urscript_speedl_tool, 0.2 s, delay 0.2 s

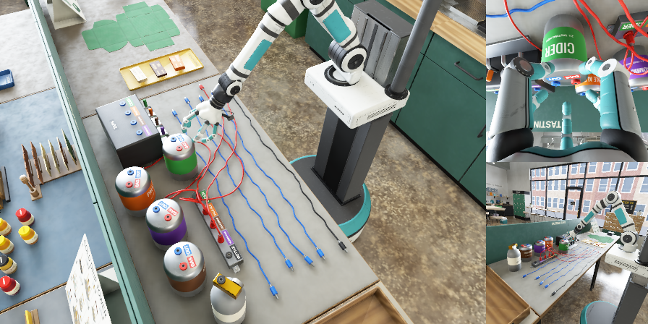R -192 1075 1022, -57 79 -22, -42 -51 -75, 72, tips 0 -45 147, 42 -14 147, 26 35 146, -26 35 146, -42 -14 146. Base. Camera 1285, 0 78 63, 100 0 0

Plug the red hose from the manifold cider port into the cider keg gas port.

speedl(in_tool([0.009, -0.086, 0.018, 0.35, 0.38, -0.87]), a=5)
rq_move(137)
set_thumb([0.000, 0.000, 0.000])
set_index([0.000, 0.000, 0.000])
set_middle([0.000, 0.000, 0.000])
set_ring([0.000, 0.000, 0.000])
set_little([0.000, 0.000, 0.000])
set_base([0.000, 0.000, 0.00])
